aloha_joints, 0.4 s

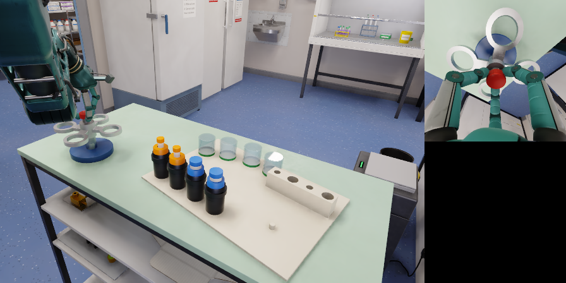R joints -50 35 77 -27 -83 -138, 457 375 141, -1 0 -100, -100 -7 1, 30, tips 0 -22 151, 21 12 151, -20 12 152. Torso joints 829. Base. Camera -122 -372 528, 78 39 -48, 46 -89 3
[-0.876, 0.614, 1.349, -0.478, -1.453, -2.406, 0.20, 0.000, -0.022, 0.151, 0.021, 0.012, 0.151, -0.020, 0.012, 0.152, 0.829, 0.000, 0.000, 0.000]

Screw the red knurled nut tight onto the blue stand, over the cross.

[-0.914, 0.837, 0.913, -0.710, -1.819, -1.557, 0.10, 0.000, 0.000, 0.139, -0.009, -0.005, 0.131, 0.011, -0.007, 0.131, 0.829, 0.000, 0.000, 0.000]
